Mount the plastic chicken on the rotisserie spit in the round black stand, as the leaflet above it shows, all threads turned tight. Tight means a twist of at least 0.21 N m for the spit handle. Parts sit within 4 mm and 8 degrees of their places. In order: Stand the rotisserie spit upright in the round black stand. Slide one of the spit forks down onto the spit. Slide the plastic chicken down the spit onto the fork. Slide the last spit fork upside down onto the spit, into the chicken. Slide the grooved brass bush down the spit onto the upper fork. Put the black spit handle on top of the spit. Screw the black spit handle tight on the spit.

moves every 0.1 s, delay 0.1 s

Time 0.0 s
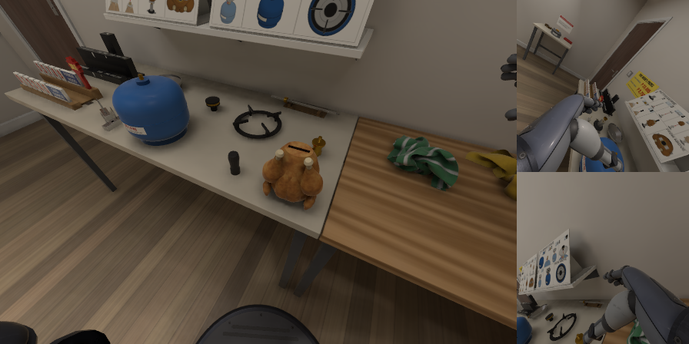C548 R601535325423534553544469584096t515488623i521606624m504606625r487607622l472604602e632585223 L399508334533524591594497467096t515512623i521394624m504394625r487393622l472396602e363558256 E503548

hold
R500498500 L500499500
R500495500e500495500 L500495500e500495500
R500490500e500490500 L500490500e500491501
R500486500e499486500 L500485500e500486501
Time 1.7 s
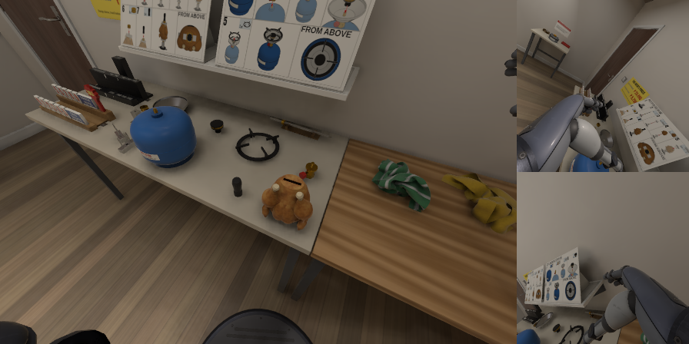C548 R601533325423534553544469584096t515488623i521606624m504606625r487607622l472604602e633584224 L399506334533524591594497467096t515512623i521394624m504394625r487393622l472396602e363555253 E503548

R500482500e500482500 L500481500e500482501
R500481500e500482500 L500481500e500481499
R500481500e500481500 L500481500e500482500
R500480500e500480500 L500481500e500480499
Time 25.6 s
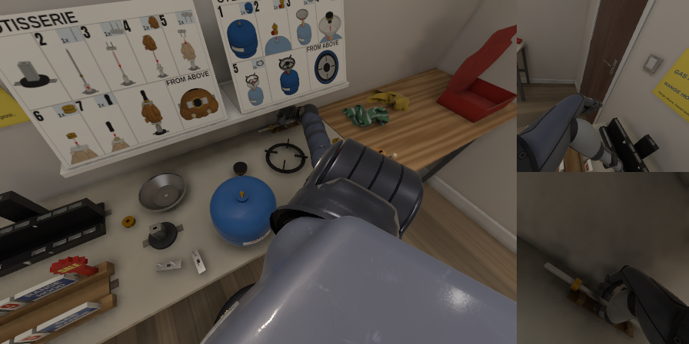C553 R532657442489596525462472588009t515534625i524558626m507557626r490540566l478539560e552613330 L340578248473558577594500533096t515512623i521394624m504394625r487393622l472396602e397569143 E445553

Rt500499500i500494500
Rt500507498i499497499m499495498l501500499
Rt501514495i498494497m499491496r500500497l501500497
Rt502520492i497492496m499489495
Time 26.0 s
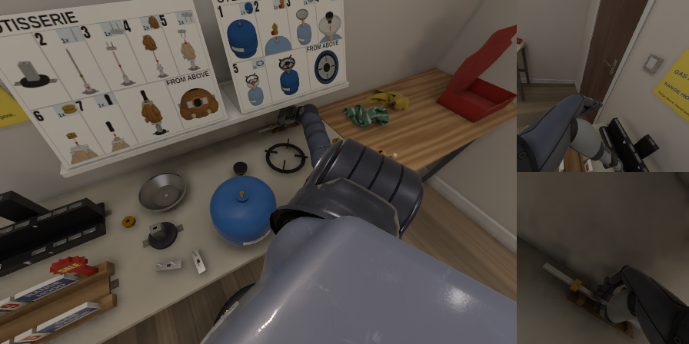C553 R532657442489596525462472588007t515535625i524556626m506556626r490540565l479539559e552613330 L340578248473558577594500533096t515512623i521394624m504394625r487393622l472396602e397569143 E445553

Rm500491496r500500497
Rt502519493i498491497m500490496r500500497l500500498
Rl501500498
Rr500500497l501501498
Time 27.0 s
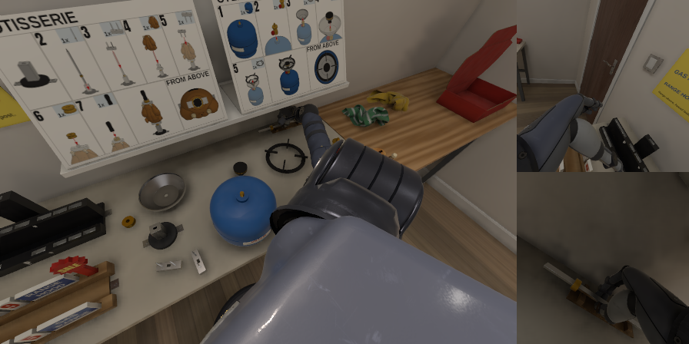C553 R532657442489596525462472588005t515536624i523556625m507556626r491541557l479540552e552613330 L340578248473558577594500533096t515512623i522395624m504394625r487406623l472401605e397569143 E445553

Rr499501499 Lr502542447l506554460
Lr502515460l505527455
Lr501502486l501504473
Rr500502499 Lr500500498l500500491
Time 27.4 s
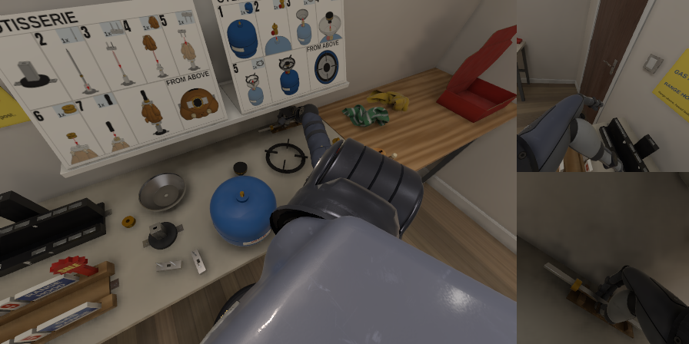C553 R532657442489596525462472588005t515536624i523556625m505556626r490542556l478541551e552613330 L340578248473558577594500533096t515512623i523394624m506394625r490460569l479462567e397569143 E445553

R500498500501500500500 L502500501i501502501r500500497l500499495
R501492499503500501500 L509498507502503500500t500495502i500504502m500503501
R502484496506500502500 L517497514504505500500t500497501i500504501m500503500
R502481489508499503500 L523496517504506499500t500492502i500505501m500504500
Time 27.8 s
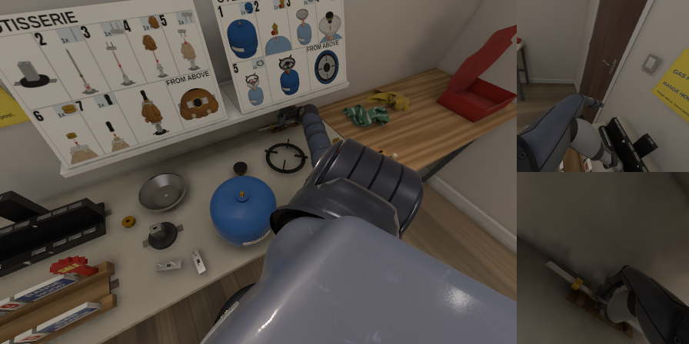C553 R532655441488595528462469587005t515535624i523556626m505555626r490543556l478541551e553615328 L343578250475556579595499531096t515510624i524397625m506395626r490460566l479461560e397570143 E445553

R500482480509497502500 L525496518505507499500t500479504i500512502m500512500r500500497l500500497
R500482467511494500500e513518461 L525496519505508499500t500496500i500502500m500504500r500499500l500501500
R501482455514492499500 L525496520505508499500t500492501i500503500m500504500r500499499l500500499
R501482448515490499500 L525496520505508500500t500508498i500497499r500500502l500500501
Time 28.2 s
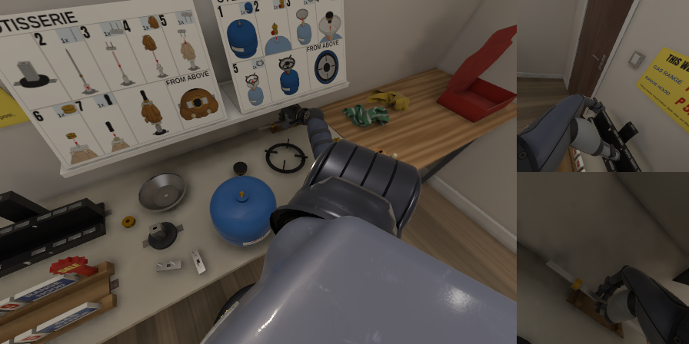C553 R532647431485590542457456579005t515536624i523556626m505555626r490543556l478541551e559622311 L354576258484551585598496520079t515498626i523405627m506403626r490460565l478461559e396572146 E445553

R501481446516490499500 L525496519505507500500t500502498i500501499m500504499r500500501
R500482446517490499500 L526496519505507499500i500502499e496504508
R499483448517490498500e516501446 L525496520505508499500t500499499m500505500e496505509
R498484450516489498500t500518493e509499449 L525495520505508499500t500496500i500504500e497508511
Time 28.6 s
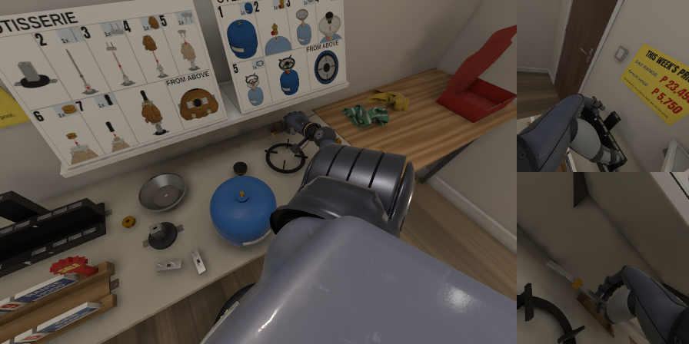C553 R532639409480578560446440559005t515536624i523556626m505555625r490543556l478541551e567624287 L365574267494544589599494509079t515500624i523406625m506407625r490460566l478461559e394575150 E445553

R497484451516489498500 L525496520505507499500t500490501i500505501m500505501r500500499l501500500e496509513
R496484453516489497500 L525496520505507500500t500496500i500504500r499500500
R494483456516490497500 L524496520505508500500t500496500i500504500m501505500r500500501
R492482459517490497500 L525496520506508499500t500498500m501504500r500500501
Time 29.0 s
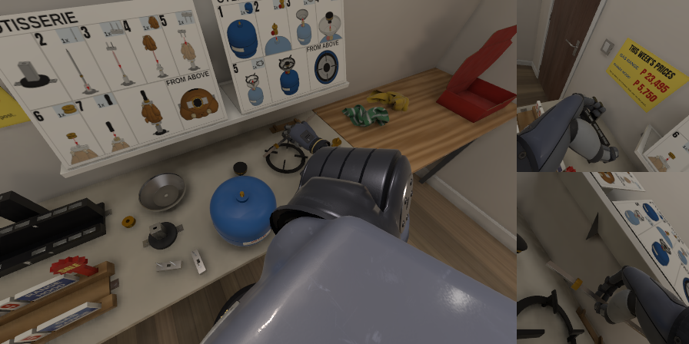C553 R530631389473563573436432535005t515536624i523556625m505555625r490543556l478541551e565625267 L376572276505538593600493498067t515494625i523411626m506412626r490460566l479461559e392579156 E445553

R490482462517489497500e489498470 L525496520506507499500t500496500i500504500m500505500
R487481467516488497500e503492478 L525496520505507499500i500504500m500504500
R484480472515488496500e512489484 L525496520504507499500t500497500i500504500m500505500
R481479477515489496500e515490491 L525496521505507500500t500496500i500504500m500504500
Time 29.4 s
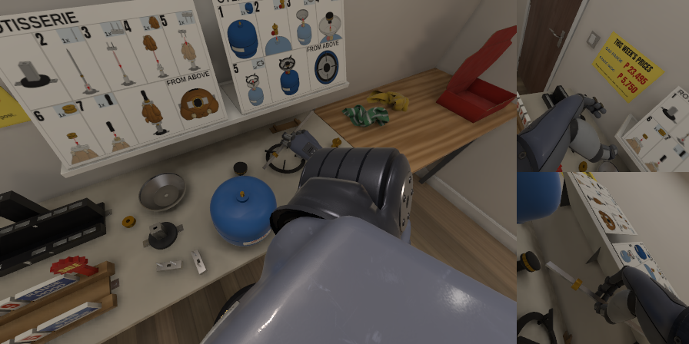C553 R525623373464546581428431507005t515535624i523556625m505555625r490543556l478541551e565622256 L388570285516530594599492486059t515491625i523416626m506417626r490460566l479461559e392585164 E445553

R478478481515489496500e511494498 L525496521505508500500i500504500m500506500
R474477485515488496500e504499505 L525497520505508499500t500497500i500505500
R472477488515487495500 L524496520505507499500t500496500i500505500m500506500
R469478490514487495500 L524496521505507499500t500496500i500505500
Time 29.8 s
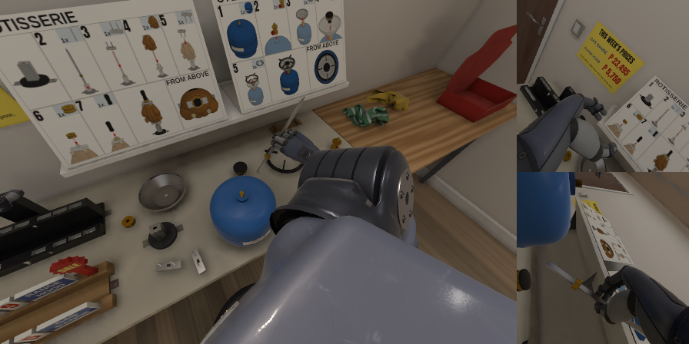C553 R514612366453530583425437480005t515536624i523556625m505555625r490543556l478541551e567621257 L399568294526523594596493475050t515487625i523421626m506424626r490460566l479461559e392590173 E445553

R468478491514488495500 L526496521505508499500t500492500i500505500m500505500
R466479490514487496500 L529496523506509499500t500496500i500505500e503511525
R464480488513487496500 L532495526507509499500t500496500i500505500m500503500e503511529
R462480487513487495500e512499528 L536494530507510499500t500498500i500501500
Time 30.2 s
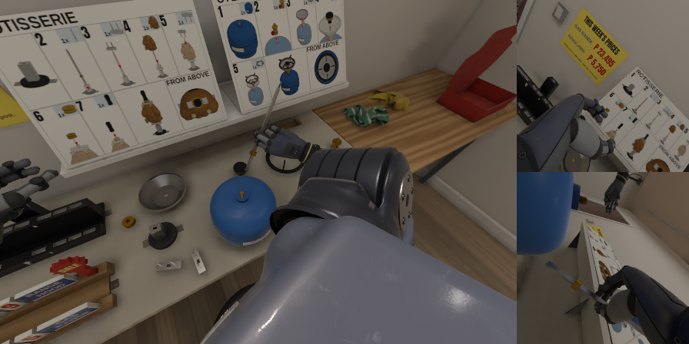C553 R499602361439517577427450454005t515536624i523556625m505555625r490543556l478541551e568623265 L412566303538515591592494462038t515481625i523427626m506429626r490460566l479461559e393595185 E445553

R461481485513487495500e517494533 L539493533508511499500t500489498i500505499m500506498r500500498l500500499
R460484482513486495500e511496533 L540493533508512500500t500497500i500501500m500500499r500500499l500500501
R459485479513486496500e501501534 L537495530507511499500t500493499i500505499m500503499l500500499
R458485477512486496500e496502536 L527496522506508499500t499502501i500499501m500497501r500500501l500500501
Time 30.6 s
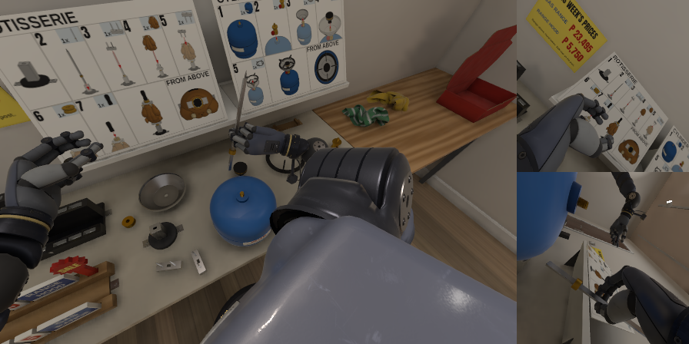C553 R481595354426509566435467432005t515536624i523556625m505555625r490543556l478541551e572622279 L429563317553504585585498447028t515474624i523431625m506432624r490460565l479461559e397600200 E445553

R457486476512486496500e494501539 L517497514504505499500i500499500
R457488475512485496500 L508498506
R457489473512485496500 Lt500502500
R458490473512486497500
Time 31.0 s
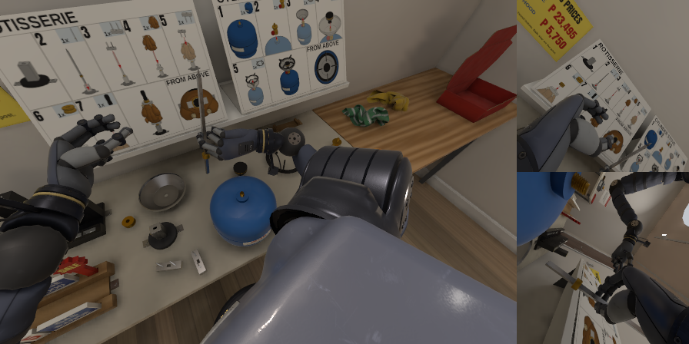C553 R462589343414503550450484415005t515536624i523556625m505555625r490543556l478541551e568622297 L436561322558500581581500442030t515475625i523430625m506430625r490460566l479461560e399601205 E445553

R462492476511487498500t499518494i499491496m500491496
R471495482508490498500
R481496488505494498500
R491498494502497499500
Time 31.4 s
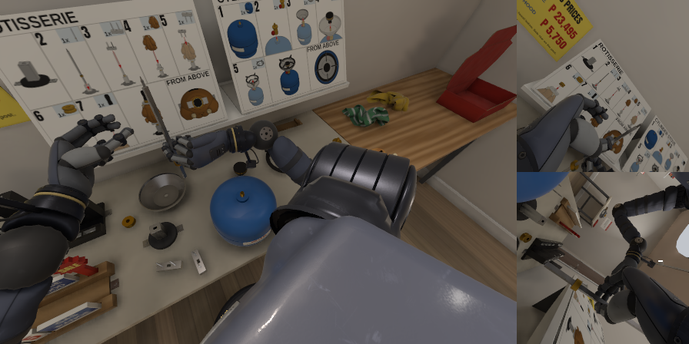C553 R447586333407500536464499407005t514535624i524555625m506555626r490543556l478541551e561622310 L436561322558500581581500442031t515477625i523430625m506430625r490460566l479461560e400601205 E445553

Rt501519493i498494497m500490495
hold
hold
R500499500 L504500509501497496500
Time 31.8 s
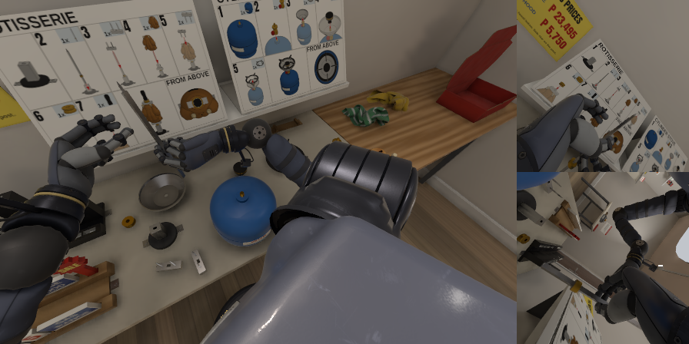C553 R446586333406500534466500406005t514535624i523555624m507556626r490543556l478541551e560622311 L436561322558500581581500442032t515477625i523430625m506430625r490460566l479461560e399601205 E445553

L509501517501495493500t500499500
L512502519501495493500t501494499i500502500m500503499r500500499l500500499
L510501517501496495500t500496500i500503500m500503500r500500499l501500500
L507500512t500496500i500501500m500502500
